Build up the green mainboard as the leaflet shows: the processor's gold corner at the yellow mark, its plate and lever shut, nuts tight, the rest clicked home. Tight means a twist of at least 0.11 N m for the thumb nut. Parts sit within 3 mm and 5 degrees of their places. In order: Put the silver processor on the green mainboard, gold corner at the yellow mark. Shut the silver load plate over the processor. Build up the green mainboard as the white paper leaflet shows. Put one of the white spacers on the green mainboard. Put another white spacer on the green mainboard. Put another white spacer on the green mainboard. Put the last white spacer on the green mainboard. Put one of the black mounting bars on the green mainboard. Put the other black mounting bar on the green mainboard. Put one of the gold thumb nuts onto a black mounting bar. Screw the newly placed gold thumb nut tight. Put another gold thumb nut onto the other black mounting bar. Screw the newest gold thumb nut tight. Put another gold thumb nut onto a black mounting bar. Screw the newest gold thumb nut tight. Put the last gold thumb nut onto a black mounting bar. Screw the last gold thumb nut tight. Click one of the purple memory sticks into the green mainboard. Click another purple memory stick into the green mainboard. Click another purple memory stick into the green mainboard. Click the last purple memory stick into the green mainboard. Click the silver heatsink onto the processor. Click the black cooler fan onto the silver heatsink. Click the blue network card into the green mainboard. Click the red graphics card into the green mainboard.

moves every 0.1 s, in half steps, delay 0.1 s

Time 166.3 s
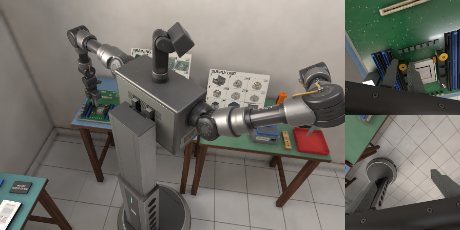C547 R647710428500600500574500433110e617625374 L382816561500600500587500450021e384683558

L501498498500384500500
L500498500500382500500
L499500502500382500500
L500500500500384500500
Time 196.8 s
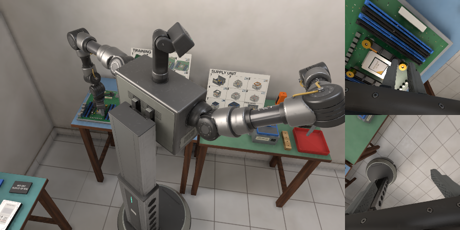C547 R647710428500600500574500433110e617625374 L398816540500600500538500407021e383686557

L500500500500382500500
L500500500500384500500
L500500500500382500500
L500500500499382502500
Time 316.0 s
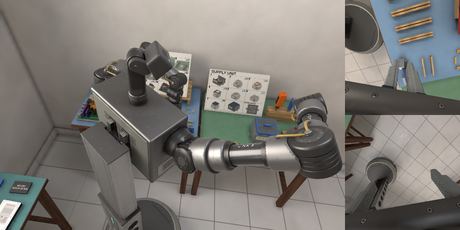C547 R626710385500600500569500428110e593625334 L519795513500600501550499586016e477701547

L576520482501454498500
L551522489501468498500
L530522495501480498500
L512518499
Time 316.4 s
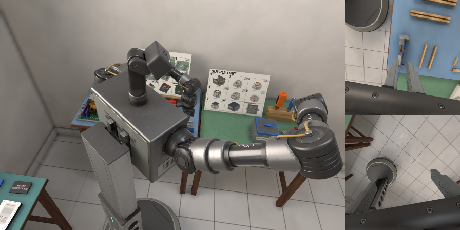C547 R627710385500600500569500428110e593625334 L537800508499600501515499599016e492707537

L502514501501498498500
L499510502
L500506500
hold
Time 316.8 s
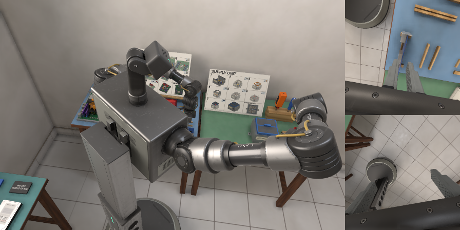C547 R626710385500600500569500428110e593625334 L538803509500600502513498599016e492709536

hold
hold
L499500502
L497500501
L489498494e498494504
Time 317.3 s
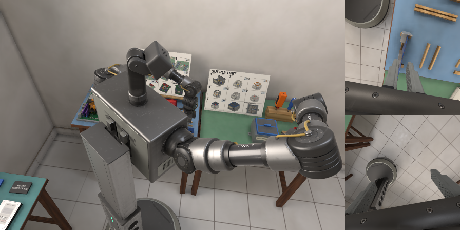C547 R626710385500600500569500428110e593625334 L538803509500600502513498599016e492709536

L478494486498498499500
L466494479
L458500473497498501500e487496511
L461502475497498501500e496486507
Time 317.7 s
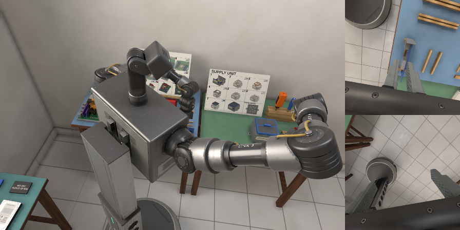C547 R626710385500600500569501428110e593625334 L533803505500600501512499599016e490709538

L471502482e498492504
L480502487e496500503
L487504491499498502500
L492502494
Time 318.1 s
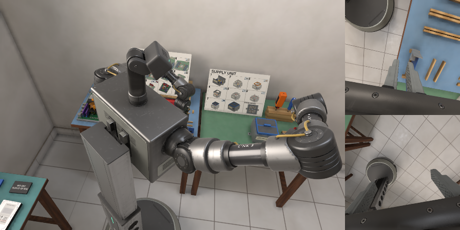C547 R626710385500600500569501428110e593625334 L527803501500600500511500599016e489707539

L493502496
L496500498
hold
hold
hold
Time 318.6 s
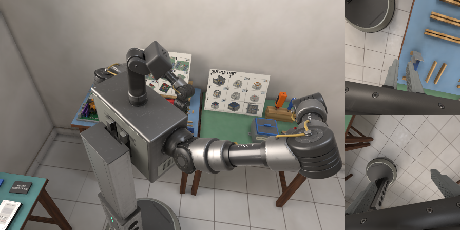C547 R626710385500600500569500428110e593625334 L526803500500600500510500600016e488708539

L515496510
L530494521501502498500
L541496529
L543500530502502501500
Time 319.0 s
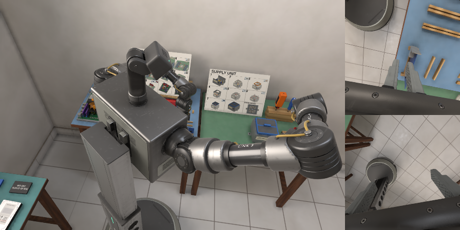C547 R626710385500600500569500428110e593625334 L530803503500600500511500599016e489707539

L535502523
L526504516
L515502510501500498500
L507502504
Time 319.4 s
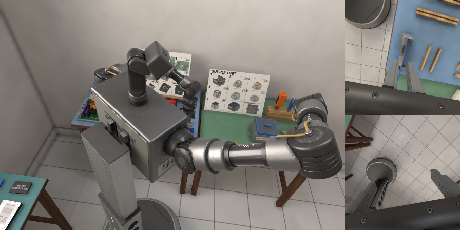C547 R626710385500600500569500428110e593625334 L538803508499600501512499599016e493706537

hold
L500500500
hold
hold
L500510500
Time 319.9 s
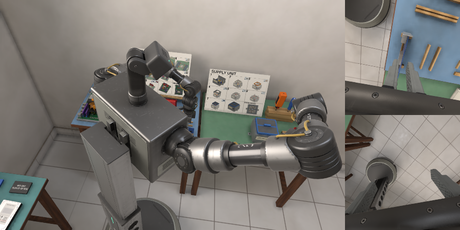C547 R626710385500600500569500428110e593625334 L538803508500600501512499599016e493706536

L500518500
L500522500
L500520500
L500516500
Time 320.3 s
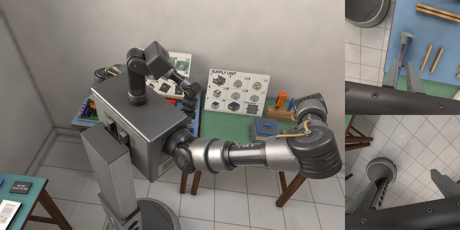C547 R626710385500600500569500428110e593625334 L538807508500600501512499599016e493708535

L499510502
L499506502
L500504500
hold
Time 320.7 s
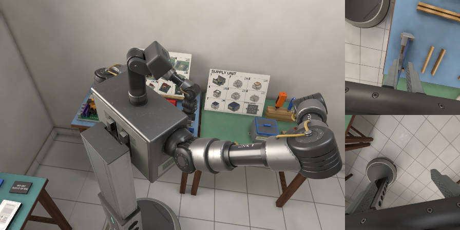C547 R626710385500600500569500428110e593625334 L538809508500600501512499599016e493710535

hold
L499500502500500500484
hold
hold
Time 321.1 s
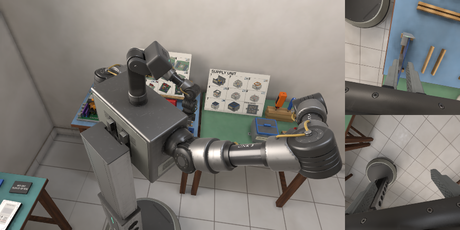C547 R626710385500600500569500428110e593625334 L538810508500600501512499599009e493710535

hold
hold
hold
L498482499
L497466501e499472511
